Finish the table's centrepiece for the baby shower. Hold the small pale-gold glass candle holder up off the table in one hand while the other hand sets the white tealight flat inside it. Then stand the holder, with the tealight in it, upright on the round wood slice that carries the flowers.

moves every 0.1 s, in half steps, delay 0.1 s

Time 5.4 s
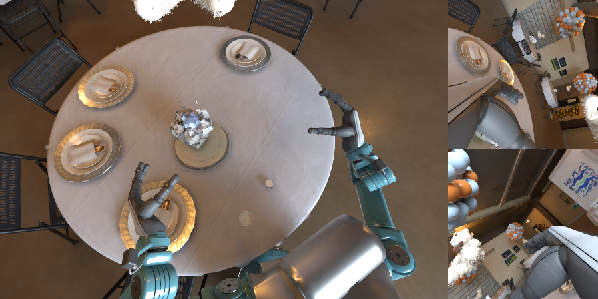C565 R561618332408488537539475589096t515488623i521606624m504606625e627692314 L457614288536482592582459460096t515512623i521394624m504394625e428665197

hold
R501496499 L500496500
R500486497e479500495 L500488497e502486493
R502474496e467496490 L500476494e504474486
R500464494e468488483 L502466493e505462482
R500458497e474478480 L502458496501500501500e507450478
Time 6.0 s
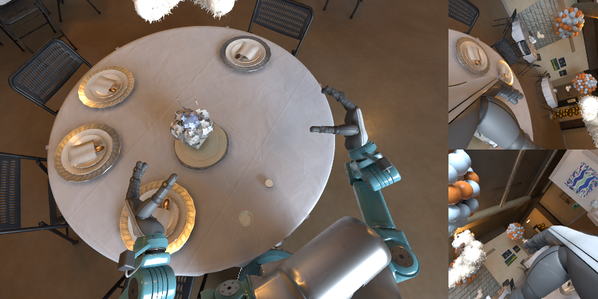C565 R561614331408488537539475589096t515488623i521606624m504606625e624691313 L457610287536482591582459460096t515512623i521394624m504394625e428661196

R500450497501500501500e474468477 L501450499e510438472
R500442497e471462480 L500442497e516428470
R500450500e477462480 L500448500e514434474
R501458501e485466481 L500456500e510444478
R500462500e490470480 L500462500501500499500e508450482
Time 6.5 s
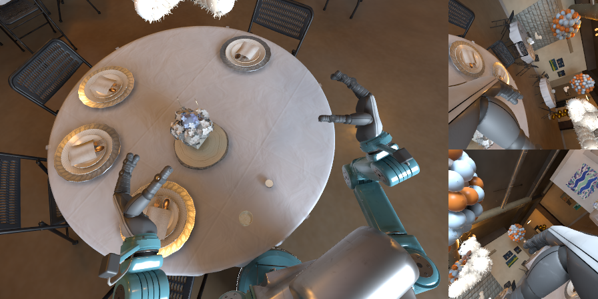C565 R561600330408487537539474589096t515488623i521606624m504606625e617682308 L458597287536482591582460459096t515512623i521394624m504394625e431645188

R500460500e490468480 L500460500e508448482
R500460500e490468480 L500460500e508448482
R500460500e491466481 L500460500e508444482
R500462500e491466481 L500462500e507446483
R500460500e490466480 L500460500e508444485
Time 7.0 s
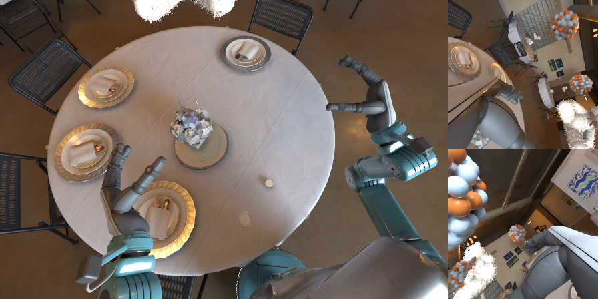C565 R561589330408487537539474588096t515488623i521606624m504606625e614673303 L458586287536481591582460459096t515512623i521394624m504394625e433630183

R499458501e490464480 L499458501e508442485
R500454503e488460481 L499456501e509438484
R501458501e488462481 L499456501e511440485
R501462501e490464482 L500460500e508444488
R500462503e490464482 L500462503e506446489
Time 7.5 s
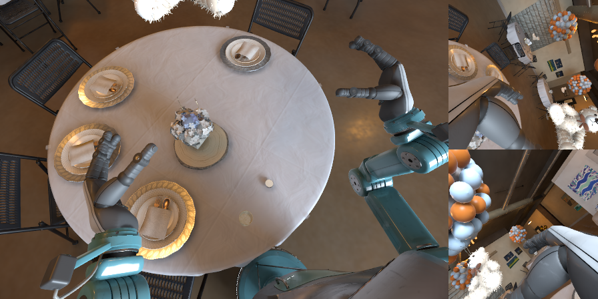C565 R561578330408487537539474589096t515488623i521606624m504606625e611663297 L457574287536481591582460459096t515512623i521394624m504394625e436614179

R499458501e487460482 L500460503e509444489
R499460501e484462482 L499460501497500500500e508444490
R499462501499500499500e484464482 L499462501e508446490
R498468504e484468479 L500466503e506450492
R498476504e486476478 L500476503e502458493
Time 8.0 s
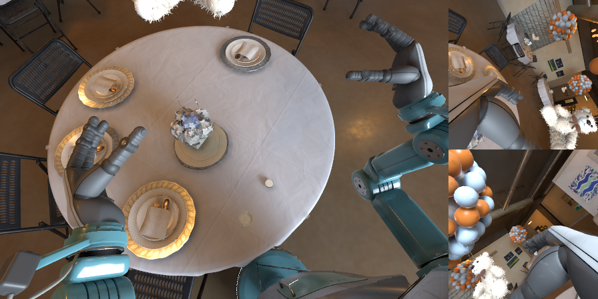C565 R561567331408488537539475589096t515488623i521606624m504606625e607653293 L457564287536483591582459460096t515512623i521394624m504394625e438599176

R500486503e484488482 L500486503e502474496
R500496503e484498491 L500496503
hold
hold
hold
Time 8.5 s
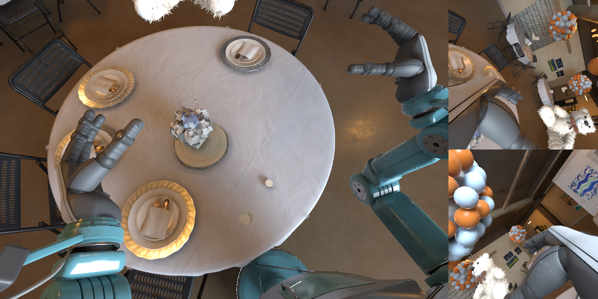C565 R561565332408488537539475589096t515488623i521606624m504606625e604651289 L457562288536483591582459460096t515512623i521394624m504394625e438593175

hold
hold
Ri499500500m500490500
Ri497500500m500466493
Ri495500500m501446471
Ri495500500m502452457
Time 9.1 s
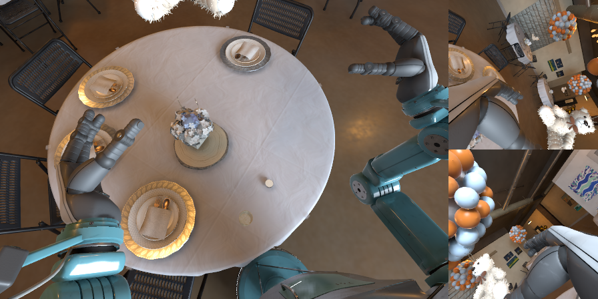C565 R561565332408488537539475589096t515488623i520606624m504591624e604650289 L457561288536482591582459460096t515512623i521394624m504394625e438593175

Rm502475463
hold
Rm500498493
Rm500499494
hold
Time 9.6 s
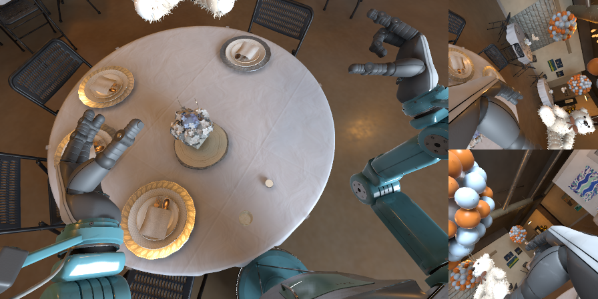C565 R561565332408488537539475589072t515488623i515605624m506544579e604650289 L457561288536482591582459460096t515512623i521394624m504394625e438593175

hold
hold
hold
R496518504496500496500t500504501i500491502e520504504 L500506506498506504500t500497501i500503501m500504500
R491538508492500488500t500509502i500485502e541508506 L502516511497512511500t500496501i500505501m500505500
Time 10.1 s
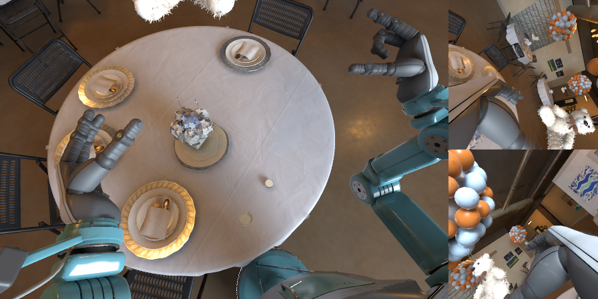C565 R561565332408488537539475589071t515488623i515605624m506543574e604650289 L457561288537483591582460459096t515512623i521394624m504394625e438593175

R489562512491502484500t500511501i500484501e565516506 L506534516495516518500t500495501m500505500
R487580512490502482500t500513500i500490500e582520504 L512552519493522522500t500495500i500504500m500504500
R484596512487500482500t500510500i500497500e574528495 L517570519493526525500t500493501i500504501
R484600509487500482500t500502500i500496500e548538484 L520584519492526526500t500499500i500501500m500502500
R486604505488500481500t500513500i501484499m500500498e530546476 L522594512492526526500
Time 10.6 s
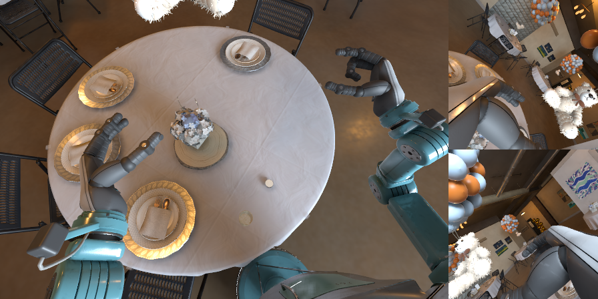C565 R557586335408506538536479591046t515504625i515587626m506543574e620655290 L461575292556496583579473446087t515503625i521402626m504401625e434602178

R487604501488500481500t500501500i500500499m500501500e523548474 L525602507492526526500
R489604499488500481500t500512499i500493499m500500499e523548471 L528604504493526525500e483648556
R490604498490500482500t500497499i500508500m500500501e521546470 L530604503493524525500e499640550
R493604495488500484500t500497500e524544467 L529606496493522522500e513616526
R495604491488500484500 L530604492493522522500e519592507
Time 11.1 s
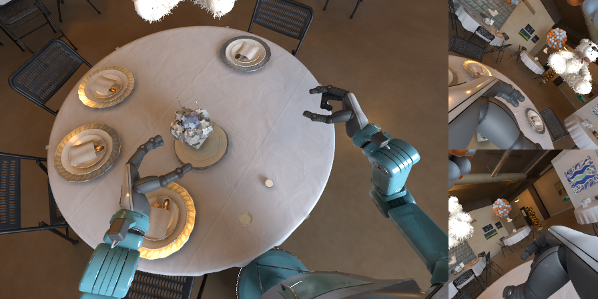C565 R554615335410525537533482593037t515511624i515582625m506543573e627668282 L469603293572516568570486430089t516505624i521401625m504401625e429634189

R496604490490500482500 L529604490493520522500
R498606489490500482500 L528604489493520519500
R498604486488502484500 L529604487493520519500
R499604484488502484500e522532464 L529602485493520519500
R500604482490500482500e525528464 L529602482493518519500
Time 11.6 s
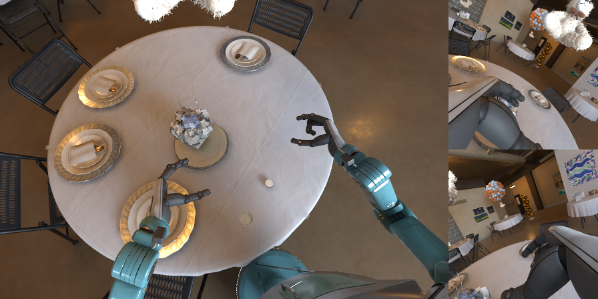C565 R553644331416541534532487594042t515507625i516586625m506543574e632679271 L477632290578534552557494418089t516505624i521401625m504401625e436655187

R501604480490500482500e522526462 L531602480495518518500
R503602479490500482500e521524460 L531602480495518518500
R504602478488500484500e519524459 L529604479495516518500
R504602475489500485500e518522460 L529604479495516515500
R506602473489502485500e518520460 L531602478495516515500
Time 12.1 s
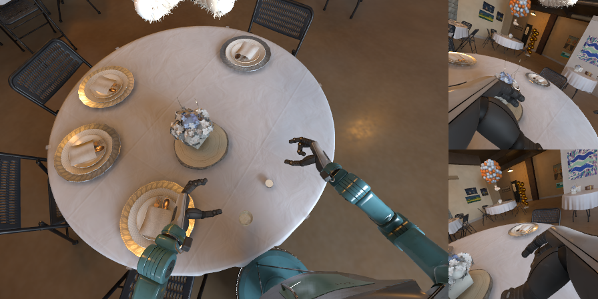C565 R554672325423557529530492595042t515507625i516586625m506543574e638686261 L485661284578549538544499410089t516505624i521401625m504401625e443666178

R507602472491502484500e515518460 L530602476495516515500
R506602471491500484500e511516461 L530600476495514515500
R504598472489500485500e508514464 L530598476495514515500e508500482
R504592472489500485500e506512468 L528596477495514515500e502496487
R504584475491500487500e503512473 L525586480495512512500
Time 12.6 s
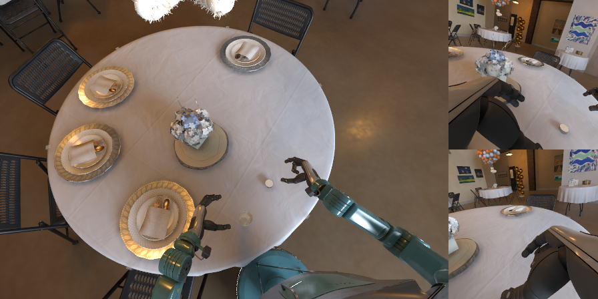C565 R556700318432570524530497595042t515507625i516586625m506543574e642691250 L493688277575561525531500405089t516505624i521401625m504401625e448669171

R503576479493500490500e500510476 L524576481497510511500
R499562484495502491500e497508481 L521564487497508508500
R499552487495502491500 L518554490498508507500
R497542494495500494500 L514542495498506507500
R496532498 L510532499
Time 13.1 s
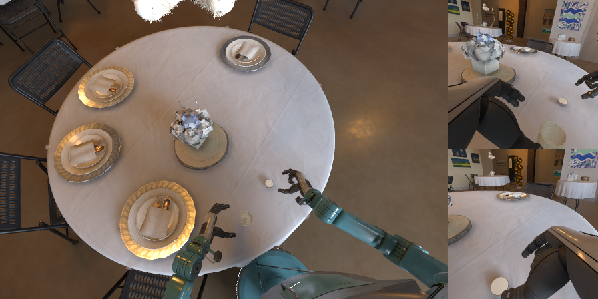C565 R556718313439577520531499595042t515507625i516586625m506543574e641694244 L499707272571568517523500403089t516505624i521401625m504401625e450672170

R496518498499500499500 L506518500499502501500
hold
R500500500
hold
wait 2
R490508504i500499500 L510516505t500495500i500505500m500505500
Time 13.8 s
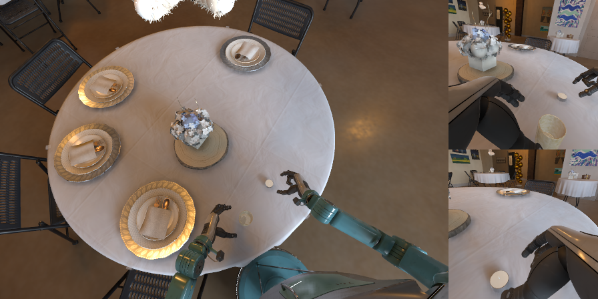C565 R556721313440578519531500595042t515507625i516586625m506543574e640694243 L500710272571569515521500402089t516505624i521401625m504401625e451673171

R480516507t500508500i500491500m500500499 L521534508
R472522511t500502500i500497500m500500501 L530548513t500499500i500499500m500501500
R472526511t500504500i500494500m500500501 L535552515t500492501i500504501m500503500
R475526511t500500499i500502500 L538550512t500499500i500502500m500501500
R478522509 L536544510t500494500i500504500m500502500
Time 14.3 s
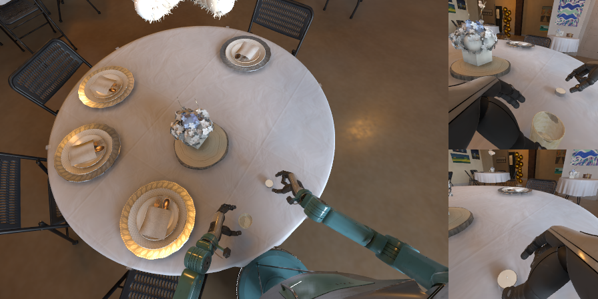C565 R551726315440578519531500595036t515511625i516581625m506543574e635695244 L506719275571569515521500402080t516500625i521405626m504405625e457680174

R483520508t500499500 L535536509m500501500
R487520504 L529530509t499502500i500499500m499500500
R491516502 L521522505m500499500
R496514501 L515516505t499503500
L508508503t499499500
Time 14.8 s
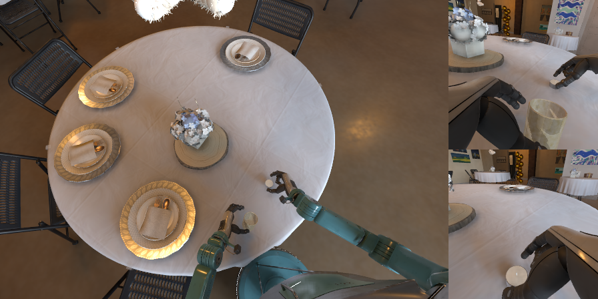C565 R547731316440578519531500595037t515511624i516582625m506543575e630696244 L514728277571569515521500402079t515501624i521407626m504407625e465687176

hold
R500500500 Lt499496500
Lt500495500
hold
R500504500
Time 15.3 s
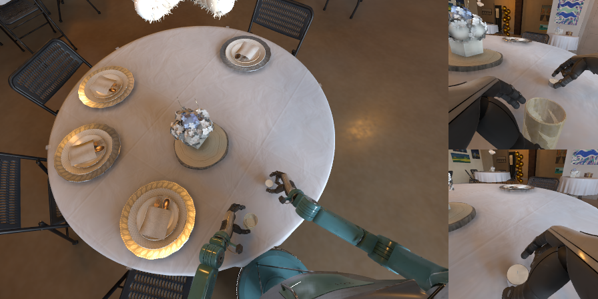C565 R546732317440578519531500595037t515511624i516582625m506543575e630696244 L515729277571569515521500402079t514501624i521407626m504406625e466688176

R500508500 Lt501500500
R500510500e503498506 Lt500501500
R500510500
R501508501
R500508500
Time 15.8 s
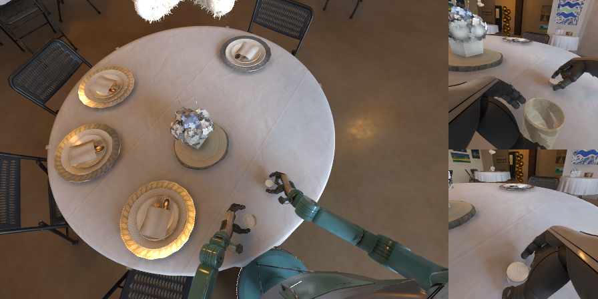C565 R546734317440578519531500595037t515511624i516582625m506543575e630696245 L515729277571569515521500402078t515500624i521407626m504406625e466688176

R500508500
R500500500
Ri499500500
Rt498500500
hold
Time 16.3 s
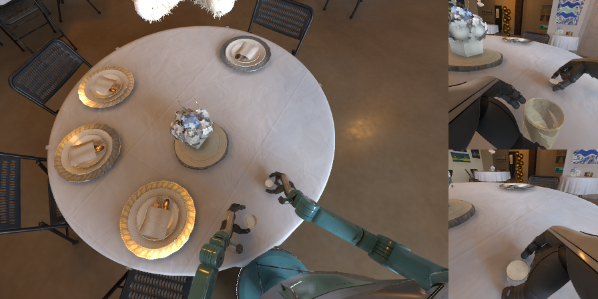C565 R546735317440578519531500595037t516511624i515582625m506543575e630696244 L515729277571569515521500402078t515500624i521407626m504406625e466688176

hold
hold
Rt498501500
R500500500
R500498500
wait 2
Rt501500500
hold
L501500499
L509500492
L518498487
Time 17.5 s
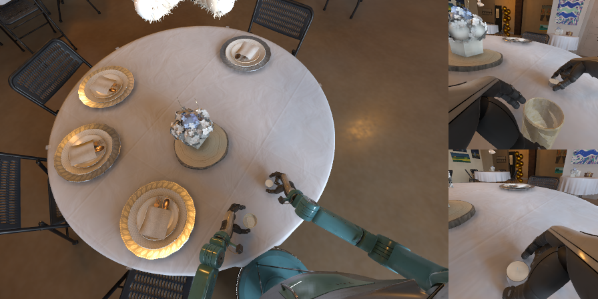C565 R546734317440578519531500595036t515512625i515582625m506543575e630696244 L515729277571569515521500402078t515500624i521407626m504406625e466688176

L522498488
L520498493
hold
L504500499
hold
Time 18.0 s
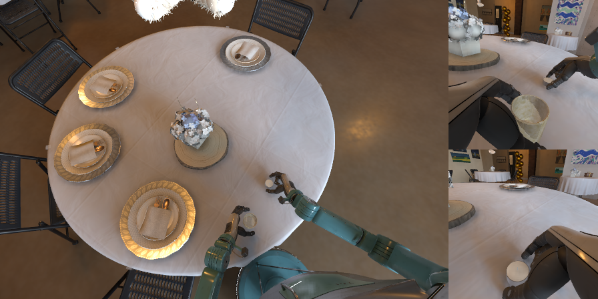C565 R546734317440578519531500595036t515512625i515582625m506543575e630696244 L520729274571569516522500402078t515500624i521407626m504406625e470689174

hold
Rt500502500i500497500 Lt500496500i500501499m500503500
Rt500508500i500491500 Lt500490500i500506499m500508500
Rt500511500i500488500 Lt500487500i500511500m500512500
Rt500511500i500488500 Lt500487500i500513500m500512500
Rt500509500i500495500 Lt500489500i500513500m500512500
Rt500499500i500499500 Lt500499500i500501500m500499500
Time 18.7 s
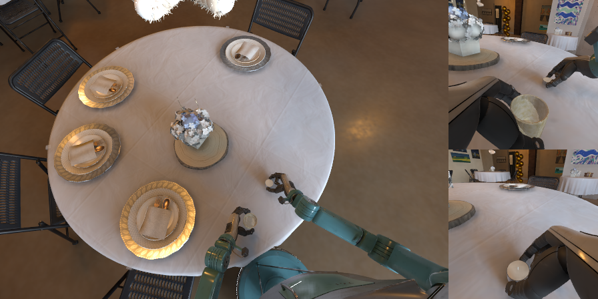C565 R546734317440578519531500595021t515521625i515572625m506543575e630696244 L520729274571569515521500402055t515487624i521418625m504418625e470689174

Rt500503499i501495499m500500499 Lt501496500i499500500m500498500
Rt501507498i502489498m500500497 Lt501491499i500502500m500500499
R500498500t501511497i502488497 L500498500t500490499i500505499
R499482499500498500500m500500497 L500488500t500489499i500509499m500506499
R497462497500496500500t501513498i501488498m500500497 L499478501
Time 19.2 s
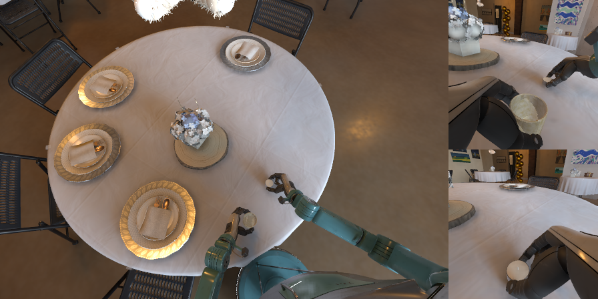C565 R546734317440578519531500595020t515522624i516570625m506543572e630696244 L520729274571569515521500402049t515484624i521420625m504419625e470689174

R490444492500492500500m500500497 L496466504
R482430486500486500500t501512498m500500497 L490458507t501488498
R473422476500482500500e505488530 L484454515
R462418467500478500500i501488497m500500497 L476454521
R454422461500472500500 L469460528
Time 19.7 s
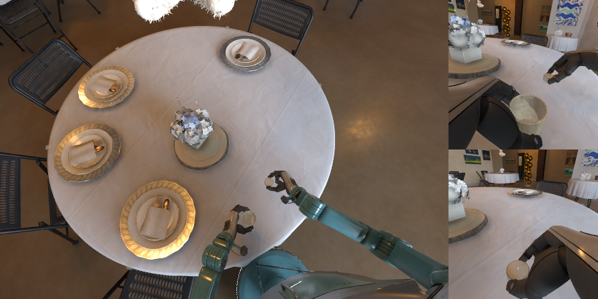C565 R543719313438577514521500598019t515523624i515570626m506543568e631694249 L518720276571569515521500402048t515484624i521421625m504421625e468688175

R448426458500470500500m500500497 L466470531
R447434456500472500500 L464478532
R448444458500474500500e470484532 L469486531
R451454463500476500500m500501499 L473492530
R455464468500478500500 L480494529e496502525
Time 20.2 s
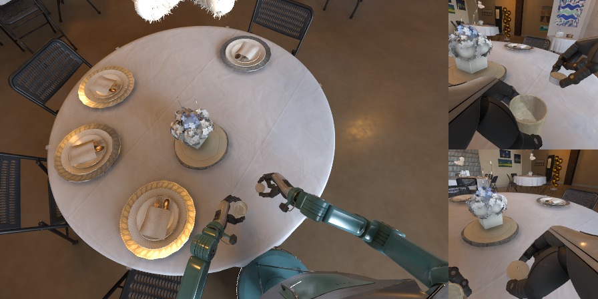C565 R529700301437578498496499600019t515522624i515569626m506543564e626691257 L509712284571569515521500402048t515484624i521421625m504421625e460685183

R459472472499482501500 L487498528
R463482477499484501500 L497502524
R467490484500488500500 L508504517
R475498490500492500500 L511504509
R488500495 L508504503
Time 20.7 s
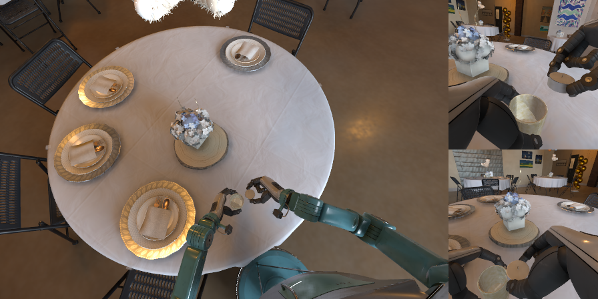C565 R518694294438578488480500598020t515522624i515569626m506544563e618688262 L507712291571569515521500402048t515484624i521421625m504421625e461686189

R496500498
hold
hold
R485506498
R471514494
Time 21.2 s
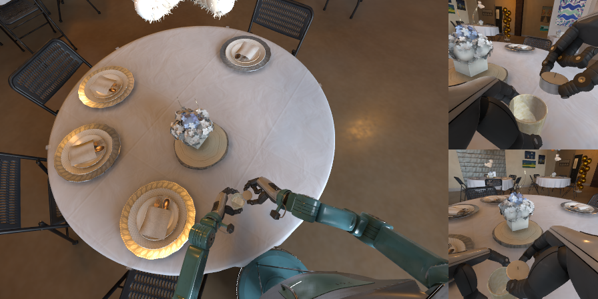C565 R516694294438578487479500598020t515522624i515569626m506544563e617688262 L508713291571569515521500402048t515484624i521421625m504421625e462687190

R468520491
R475522493
R483522496
R490522498
R496520498
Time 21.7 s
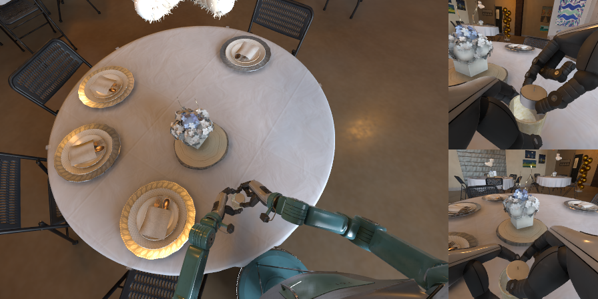C565 R509699292438578487479500598020t515522624i515569626m506544563e612689259 L508713291571569515521500402048t515484624i521421625m504421625e462687190

R500516500
hold
hold
hold
R499502499e500496506
R495502497
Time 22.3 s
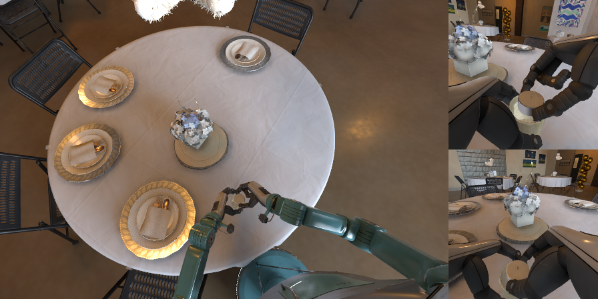C565 R509702292438578487479500598020t515522624i515569626m506544563e612690258 L508713291571569515521500402048t515484624i521421625m504420625e462687190

hold
hold
hold
Rt501506499i501494499
Rt499500500i500499500
Rt500499500i500501500
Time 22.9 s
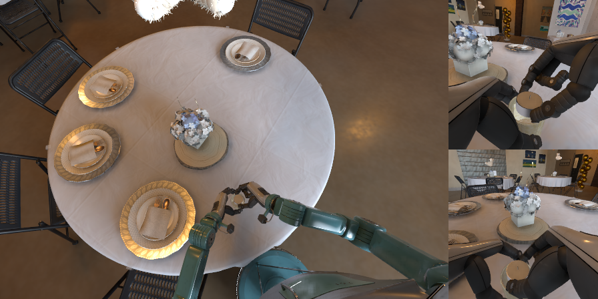C565 R509702292438578487479500598020t516522624i515570626m506544563e612689259 L508713291571569515521500402048t514484624i521421625m504420625e462687189

Rt500499500i500502500
Rt500499500i500503500
Rt500498500i500503500
Rt500494500i500509500m500499504
Rt500495500i500509500m500499507
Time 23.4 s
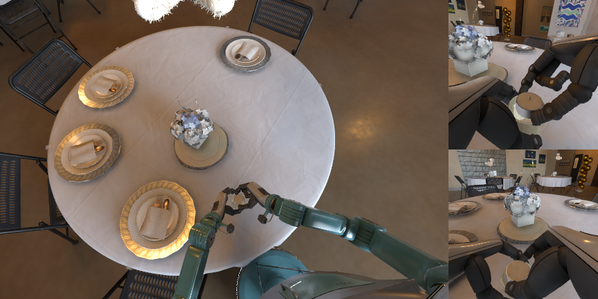C565 R508702292438578487479500598024t515519625i515571626m506544563e612689259 L508713291571569515521500402048t515484624i521421625m504420625e462687190

Rt500498500i500510500m500499507
Ri500502500m500500506
R504492502i500498500
R513480502m500500503
R525466504
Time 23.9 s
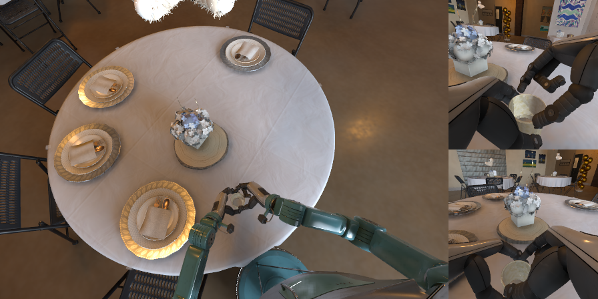C565 R509701292438578487479500598031t515516625i515580626m506543573e612689259 L508713291571569515521500402048t515484624i521421625m504420625e462687190

R538454509
R546450512
R549450513
R548454511
R543462509e530486521
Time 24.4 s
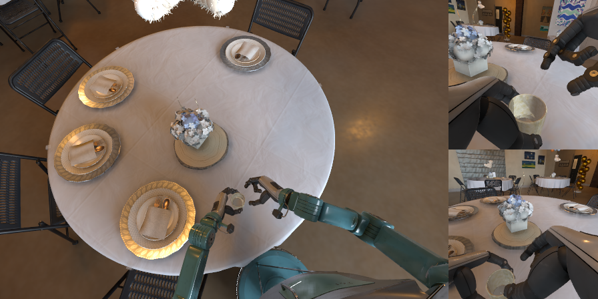C565 R519690294438577487479500598030t515516625i515578626m506543574e618687263 L508713291571569515521500402048t515484624i521421625m504420625e462687190

R536470508
R528476507
R518484505
R508492500
hold
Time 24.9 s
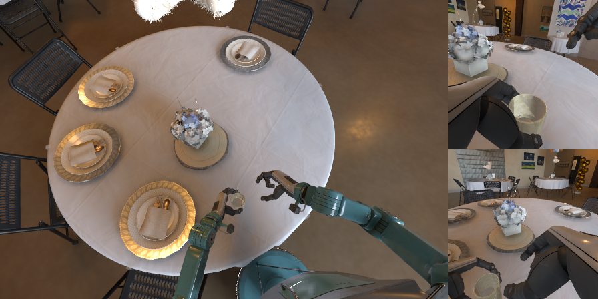C565 R528682296438578487479500598030t515516625i515578626m506543574e624685266 L508713291571569515521500402048t515484624i521421625m504420625e462687190

R500500500
hold
L493494507500496500500
L478484517500490500500
L460482533500482500500
L442486549500476500500
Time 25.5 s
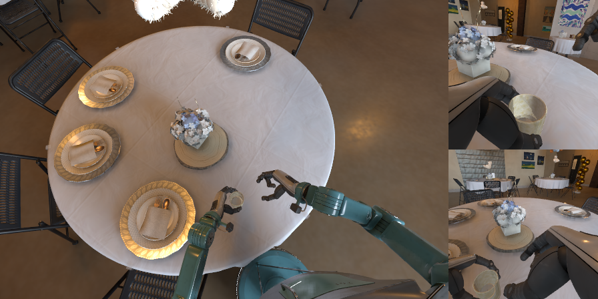C565 R528682296438578487479500598030t515516625i515578626m506543574e624685266 L506711293570569518525500403048t515484624i521421625m504420625e462687190

L430492563500474500500
L423496570500474500500e509504546
L420498572500474500500e511504552
L421502574501472501500
L421506574501472501500
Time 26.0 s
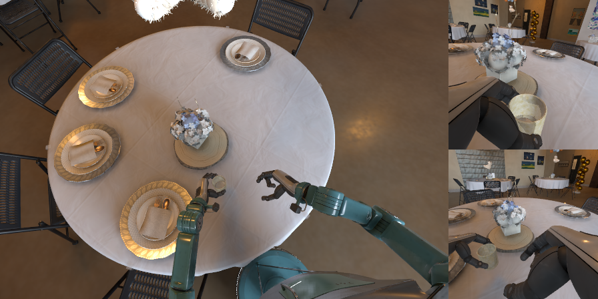C565 R528682296438578487479500598030t515516625i515578626m506543574e624685266 L487709310565569533546499411048t515484624i521421625m504420625e463688201

L422508575500472500500
L428512573499474501500
L435516572500474503500
L446522565501476501500
L456524559500480500500e527490559
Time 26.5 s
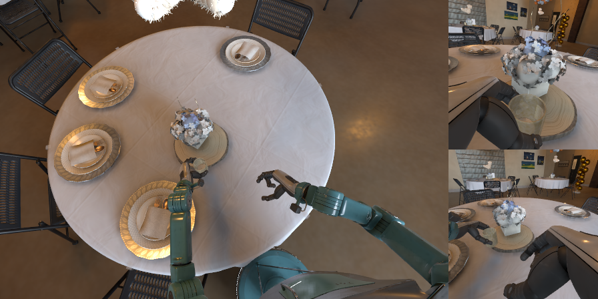C565 R528682296438578487479500598030t515516625i515578626m506543574e624685266 L467712331555569547566499425048t515484624i521421625m504420625e466686218

L468528548499484501500
L481530539500486503500
L491530529501490501500
L500524518501494501500
L504516510500496500500
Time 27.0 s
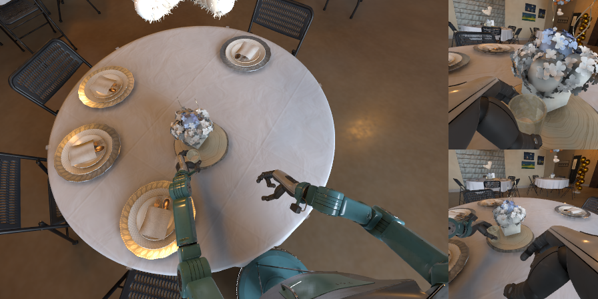C565 R528682296438578487479500598030t515516625i515578626m506543574e624685266 L460719344548569555576499435048t515484624i521421625m504420625e472683230

hold
hold
hold
hold
L500502500
L500506500
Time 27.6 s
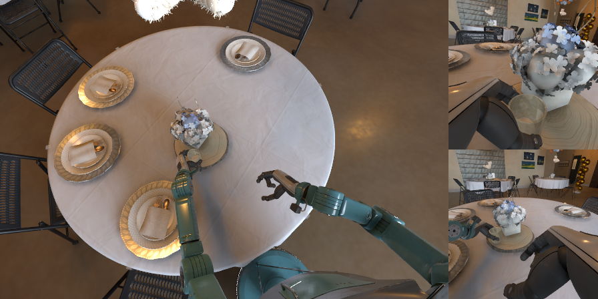C565 R528682296438578487479500598030t515516625i515578626m506543574e624685266 L460722345547569555577499436048t515484624i521421625m504420625e473683232

L500508500
L500508500
L500508500
L500508500
L500508500
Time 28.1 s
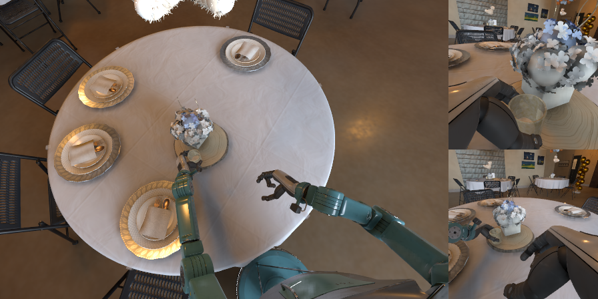C565 R528682296438578487479500598030t515516625i515578626m506543574e624685266 L460724345547569555577499436048t515484624i521421625m504420625e473682232

L500510500
L500498500
hold
L500500500
hold
